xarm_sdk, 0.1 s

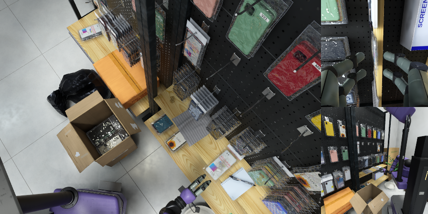R 551 303 526, 68 73 -7, -5 -5 -100, 34, tips 18 -25 146, 18 25 147, -18 25 147, -18 -25 147. Camera 330 261 1801, -3 29 -95, 99 12 0
arm.set_servo_cartesian([551.0, 302.9, 526.4, -94.2, 0.1, -43.0])
arm.set_gripper_position(228)
arm.move_thumb(18.4, -25.2, 146.5)
arm.move_index(18.4, 24.6, 146.5)
arm.move_middle(-18.4, 24.6, 146.5)
arm.move_ring(-18.4, -24.6, 146.5)

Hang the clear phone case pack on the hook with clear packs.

arm.set_servo_cartesian([564.6, 316.6, 520.9, -90.3, 0.1, -43.0])
arm.set_gripper_position(230)
arm.move_thumb(18.4, -25.3, 146.5)
arm.move_index(18.4, 24.9, 146.4)
arm.move_middle(-18.4, 24.9, 146.4)
arm.move_ring(-18.4, -25.0, 146.4)
